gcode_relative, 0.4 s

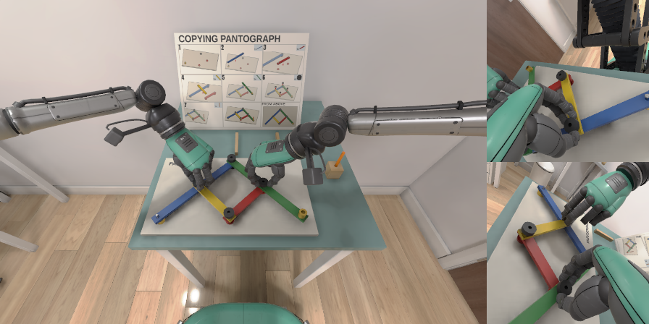R 441 -52 57, 0 -1 -100, 29 96 -1, 16, tips 15 31 124, 24 61 125, 7 63 125, -10 42 56, -22 42 51. L 441 119 57, -1 0 -100, 59 81 0, 16, tips 15 -31 124, 24 -63 126, 6 -62 124, -10 -42 56, -22 -42 51. Base. Head 0 40. Camera 155 0 473, 64 0 -77, 0 -100 0

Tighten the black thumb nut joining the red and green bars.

T1 G91 G1 X-0.8 Y1.2 Z-1.1 A-0.1 B0.1 C-31.3 S1.4
T1 M100 (thumb) -0.2 -3.1 1.5
T1 M100 (index) -0.5 1.4 0.5
T1 M100 (middle) -0.4 1.6 0.6
T2 G91 G1 X0.3 Y-0.3 Z-0.2 A-0.6 B-0.1 C-46.8 S1.7
T2 M100 (thumb) -0.3 2.4 0.3
T2 M100 (index) 0.0 -2.9 0.3
T2 M100 (middle) 0.1 -1.2 0.6
T2 M100 (ring) -0.5 -1.4 -0.5
